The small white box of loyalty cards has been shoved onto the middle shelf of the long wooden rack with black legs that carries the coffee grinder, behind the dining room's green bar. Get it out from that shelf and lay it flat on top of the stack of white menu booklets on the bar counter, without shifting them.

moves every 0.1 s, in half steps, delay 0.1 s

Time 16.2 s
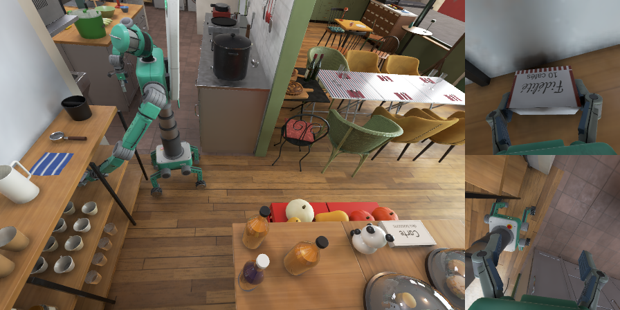C549 R300734621501600500475500597116e306647699 L253827456415553501501500600096e356736452

L508484502498500501493
L520462501498502501504
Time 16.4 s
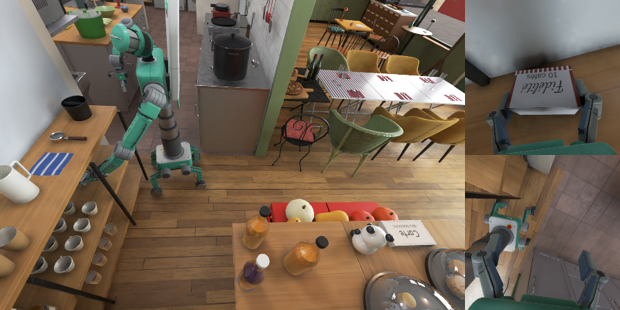C549 R300734621501600500475500597116e306647699 L253827456415553501501500600096e356736452

L545450499499500503500
L575452501501498502500
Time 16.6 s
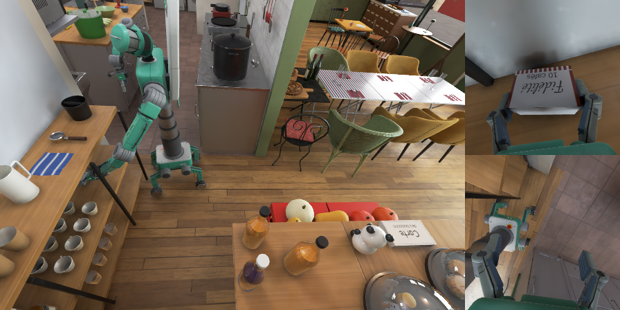C549 R300734621501600500475500597116e306647699 L255823456415553501502501600096e359734448

L597460508
L603462511500498500500
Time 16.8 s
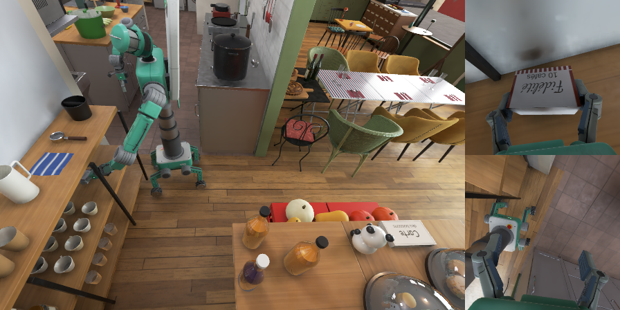C549 R300734621501600500475500597116e306647699 L264819456415553500500500600095e364731439

L603460521
L597456534501498502500
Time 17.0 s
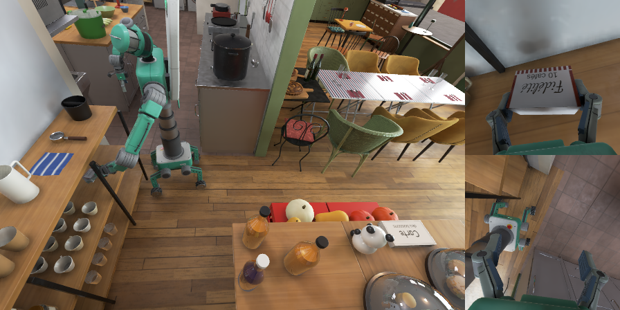C549 R300734621501600500475500597116e306647699 L274815458415553499499501600095e371727431

L590450546
L588446552e548482471
